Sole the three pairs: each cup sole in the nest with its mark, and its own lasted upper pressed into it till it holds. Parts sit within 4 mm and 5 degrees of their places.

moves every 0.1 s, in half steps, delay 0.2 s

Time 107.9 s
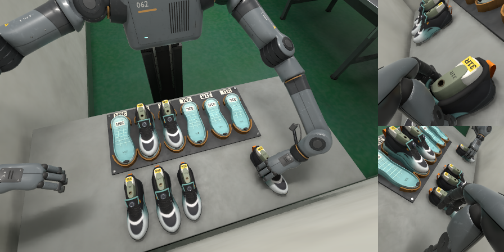C560 R396638282486599497597514519073t517502623i528591625m506591625r483591621e366588360 L581687308501600500590499543051t517488624i526421625m506421625r485421621e580613393

Lt503462490i498520496m500513497r500506499
Lt504460488i498523495m500513497r500506499
Lt504459487i498525494m500515497
Lt504459487
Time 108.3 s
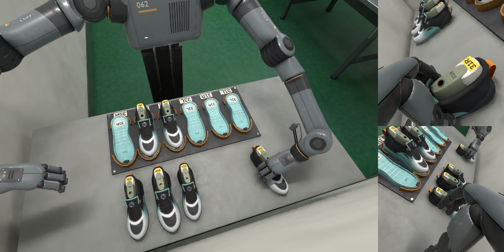C560 R396637282486599497597514519073t517502623i528591625m506591625r483591621e366588360 L582687309501600500590499543048t517485624i526421625m506420625r484420621e580613393

L499498497r500506499
Lm500515496
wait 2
L494468506500502500500
L486440518t504460488
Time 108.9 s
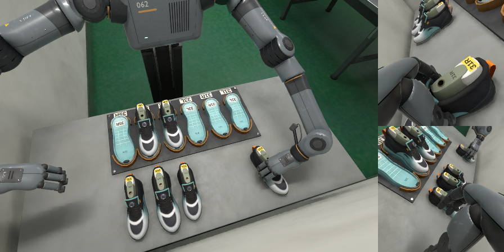C560 R396637282486599497597514519073t517502623i528591625m506591625r483591621e366588360 L582687308501600501590499544048t517485624i526422625m506421625r484420621e579613393

L469436544502504501500
L450446570504506501500t504461488i498523495m500514497
L439460583503506503500
L436472586503506503500t503462489
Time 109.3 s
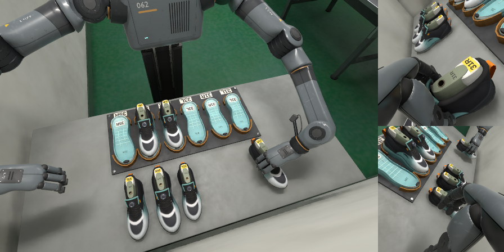C560 R396638282486599497597514519073t517502623i528591625m506591625r483591621e366588360 L576677315501600502591498541048t517485624i526422625m506421625r484420621e587610402

L434482586503506503500
L435488584503506503500t503463489i498522495
L434492586503506503500r500505500
L436492586503506503500m500513497
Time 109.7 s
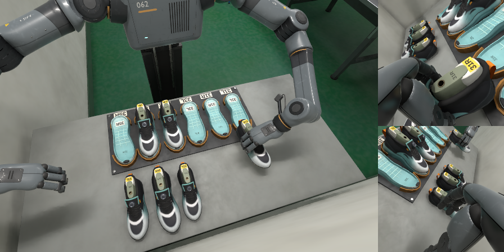C560 R396638282486599497597514519073t517502623i528591625m506591625r483591621e366588360 L560672336500600504593499537048t517485624i526422625m506421625r484421621e597606424

L433494590504508501500
L434494586504508501500
L434498586503506503500
L437502584503506503500e501488542
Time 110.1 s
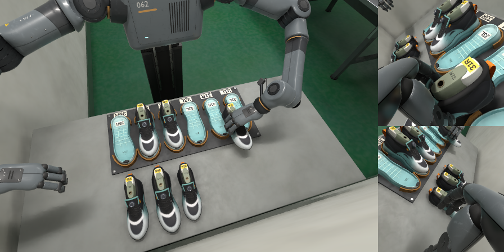C560 R397637282486599497597514519073t517502623i528591625m506591625r483591621e366588360 L548671353500600505595499532048t516485624i526422625m506421625r484420621e599602433

L443506576504506501500e500494534
L455508561504504501500e501492523
L472504535
hold
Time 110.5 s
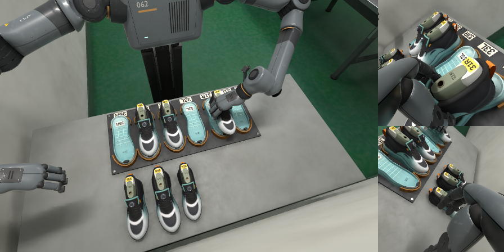C560 R396638283486599497597514519073t517502623i528591625m506591625r483591621e366588360 L535672370499600507596499529048t516485624i526422625m506421625r484420621e600598442

hold
hold
hold
hold
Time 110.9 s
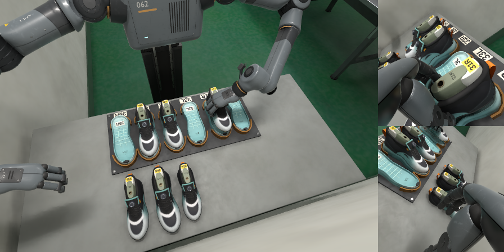C560 R396638282486599497597514519073t517502623i528591625m506591625r483591621e366588360 L532672373498600508596499528048t516485624i526422625m506421625r484420621e600598443

L499500502
L501500503
hold
hold
Lt505463490
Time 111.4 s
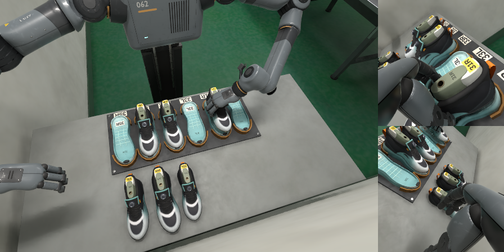C560 R396638282486599497597514519073t517502623i528591625m506591625r483591621e366588360 L533672373498600508596499528048t516485624i526422625m506421625r484420621e600598444

hold
L497504501500502500500
L493518502
L493528502498502499500
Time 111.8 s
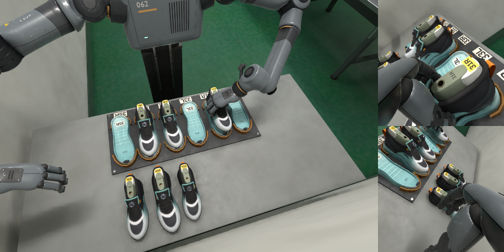C560 R396637282486599497597514519073t517502623i528591625m506591625r483591621e366588360 L532673373498600508596500528048t517486624i526422625m506421625r485421621e600598443

L496530501
L498528499
L500526500
L502520501
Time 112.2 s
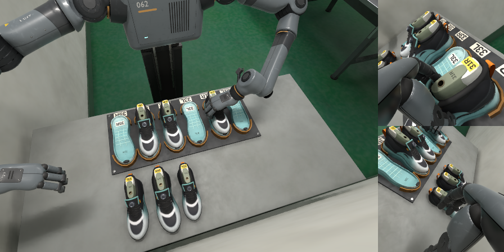C560 R396637282486599497597514519073t517502623i528591625m506591625r483591621e366588360 L531680374498600507596500527048t517486624i526422625m506421625r485421621e599603443

L501518503t503462489r500505499
Lt503461488i498522495m500513497r500506499
L502518501t503459488i498523495m500514497
L502512501t503458487i498523495
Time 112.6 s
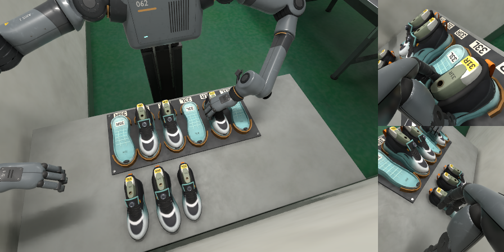C560 R396637283486599497597514519073t517502623i528591625m506591625r483591621e366588360 L531680373498600507596500527048t518486624i526423624m506422624r485422621e599603443

L503502503t503457487
L501492503
L502484501i498524494
L502482501
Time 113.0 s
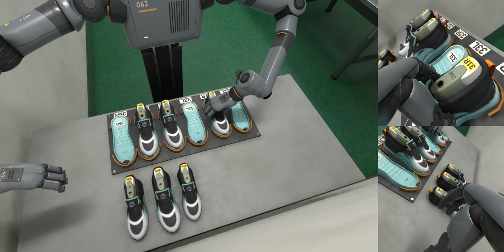C560 R396638282486599497597514519073t517502623i528591625m506591625r483591621e366588360 L531680373499600507596500527048t517486624i526422624m506422625r485422621e599603443

L499486502t504459488i498523495
hold
Lt504461489i498522495m500513497
hold
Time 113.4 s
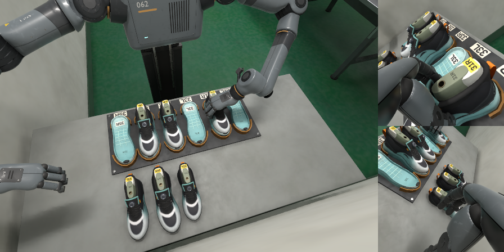C560 R396637282486599497597514519073t517502623i528591625m506591625r483591621e366588360 L531678374498600507596500527048t517486624i526423625m506422625r485422621e599601443

L500502500t504464491i498519496m500512497
L500510500t504466492i499518496m500511497r500505499
L499512502t501482498i499509499m500506499r500502500
Lt499500500i500501500m500501500r500499500
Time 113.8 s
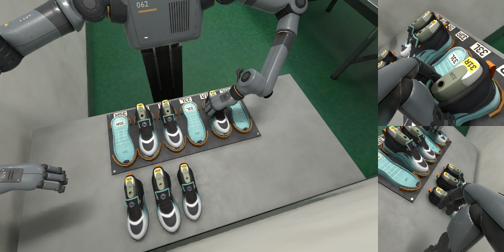C560 R396637282486599497597514519073t517502623i528591625m506591625r483591621e366588360 L531679373498600507596500527048t517487624i526423625m506422625r485422621e599602443

L502498501t500501500i500499500m500499500
L501494503t500501500i500498500m500498500r500498500
Lt500501500i500498500m500498500r500497500
Lt500502500i500498500m500497500r500497500
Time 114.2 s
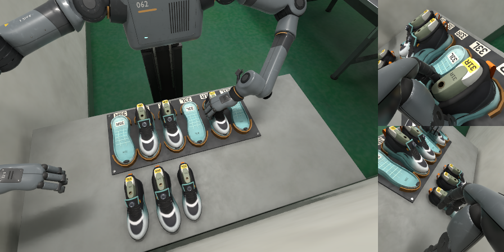C560 R396638282486599497597514519073t517502623i528591625m506591625r483591621e366588360 L531680373498600507596500527052t517489624i526421625m506420625r485421621e599603443

Lt500506500i501494500m500494500r499494500
Lt500503500m500496500r500496500
Lt500501500i500498500m500499500r500498500
R515508499501498498500 L500482500t500498500
